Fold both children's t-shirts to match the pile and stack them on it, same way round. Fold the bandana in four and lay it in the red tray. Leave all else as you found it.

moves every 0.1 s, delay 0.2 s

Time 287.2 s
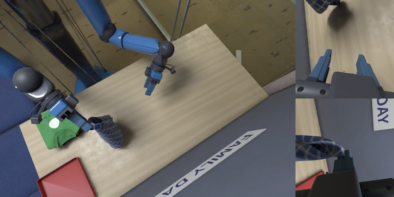C573 R444642266566551445531414459002e358671326 L492701320463574444489556582055e443673388

R503494508496496500500
R503495507497496500500
R501497504498498500500
hold
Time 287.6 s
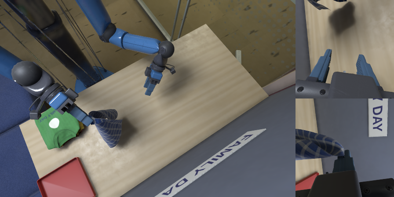C573 R446638270569547445534412467002e359671326 L492701320463574444489556582055e443673388

hold
hold
hold
hold
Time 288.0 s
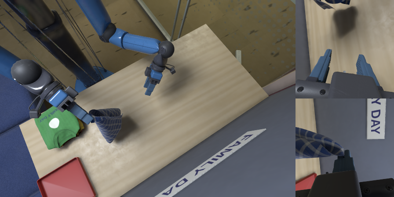C573 R446637271570546446535411469002e359671327 L492701320463574444489556582055e443673388

L500500501
hold
hold
hold
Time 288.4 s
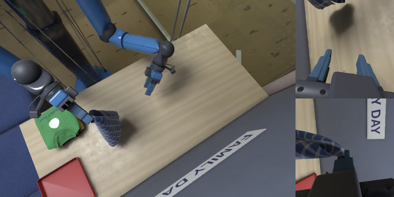C573 R446637271570547446535412469002e359671327 L492701320463574444489556582055e443673388

hold
hold
hold
hold
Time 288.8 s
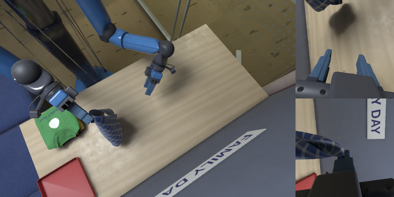C573 R446637271570547446535412469002e359671327 L492701320463574444489556582055e443673388

hold
hold
hold
hold
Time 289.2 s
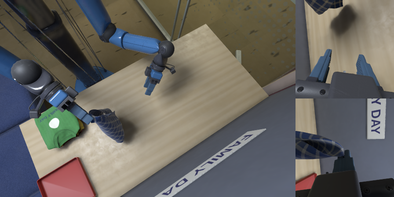C573 R446637271570547446535412469002e359671327 L492701320463574444489556582055e443673388

hold
hold
hold
hold
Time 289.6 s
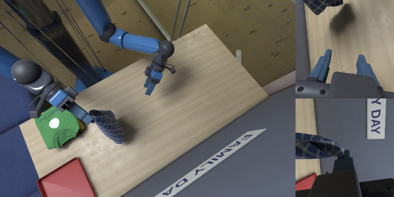C573 R446637271570547446535412469002e359671327 L492701320463574444489556582055e443673388

hold
hold
hold
hold
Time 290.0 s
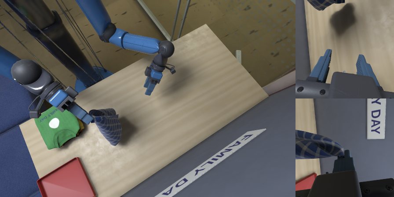C573 R446637271570547446535412469002e359671327 L492701320463574444489556582055e443673388

hold
hold
hold
hold
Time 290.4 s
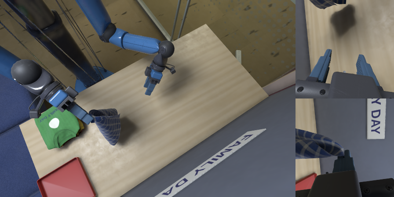C573 R446637271570547446535412469002e359671327 L492701320463574444489556582055e443673388

hold
hold
hold
hold
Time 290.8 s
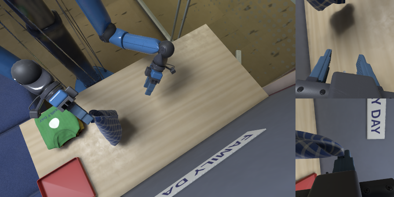C573 R446637271570547446535412469002e359671327 L492701320463574444489556582055e443673388

hold
hold
hold
hold
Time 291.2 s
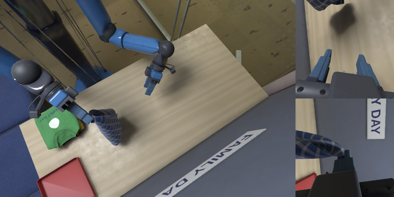C573 R446637271570547446535412469002e359671327 L492701320463574444489556582055e443673388

hold
hold
hold
hold
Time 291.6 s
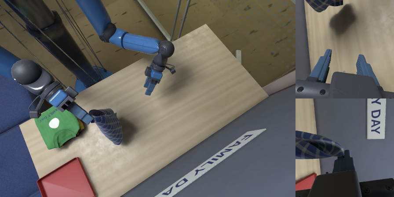C573 R446637271570547446535412469002e359671327 L492701320463574444489556582055e443673388

hold
hold
hold
hold
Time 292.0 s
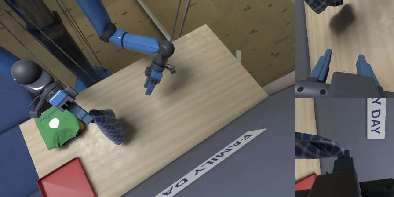C573 R446637271570547446535412469002e359671327 L492701320463574444489556582055e443673388

hold
hold
hold
hold
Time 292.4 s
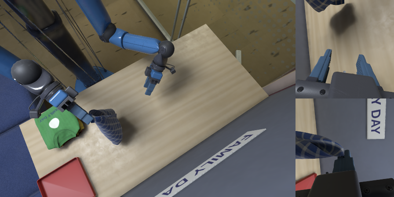C573 R446637271570547446535412469002e359671327 L492701320463574444489556582055e443673388

hold
hold
hold
hold
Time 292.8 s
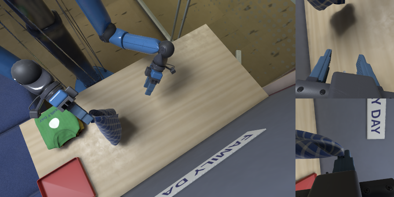C573 R446637271570547446535412469002e359671327 L492701320463574444489556582055e443673388

hold
hold
hold
hold
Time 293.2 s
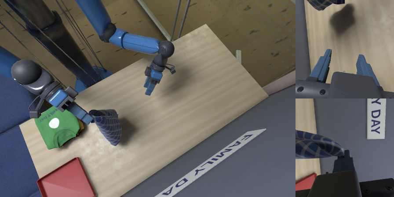C573 R446637271570547446535412469002e359671327 L492701320463574444489556582055e443673388

hold
hold
hold
hold
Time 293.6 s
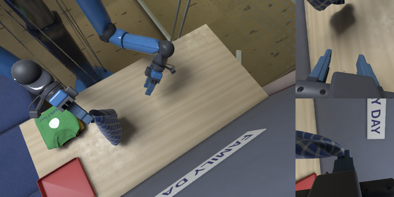C573 R446637271570547446535412469002e359671327 L492701320463574444489556582055e443673388

hold
hold
hold
hold
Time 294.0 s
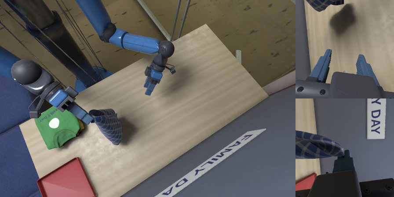C573 R446637271570547446535412469002e359671327 L492701320463574444489556582055e443673388

hold
hold
hold
L497502499499498503500
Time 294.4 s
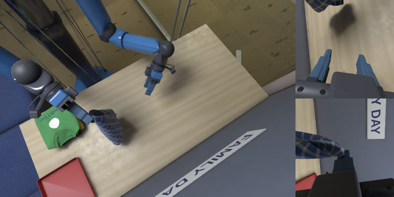C573 R446637271570547446535412469002e359671327 L492701320463574444489556582055e443673388

L494503497498496505500
L491504496498495507500
L490504496497494508497
L490504496496493509500
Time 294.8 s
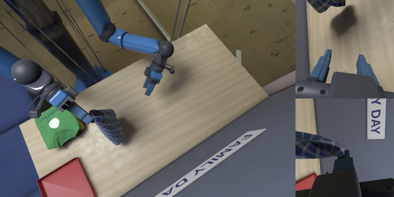C573 R446637271570547446535412469002e359671327 L491701320462572442484557581055e442673389

L489505496496493510500
L487506495496493511500
L487506494496492511495
L486506494496491512500
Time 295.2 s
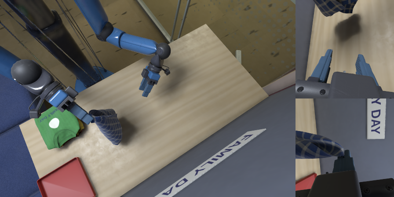C573 R446637271570547446535412469002e359671327 L486703318459563435468557576052e439674391

L485506494496491512500
L485507494495491513500
L485507494495491513496
L484506493495491513500
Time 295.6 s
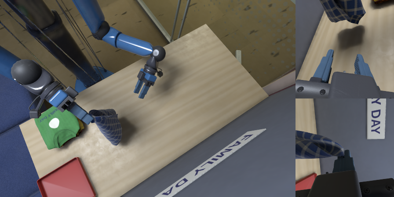C573 R446637271570547446535412469002e359671327 L480705315458552426449554567047e433674394

L484506493495490514497
L484507493495490514500
L484507493495490513500
L484507493495491513500
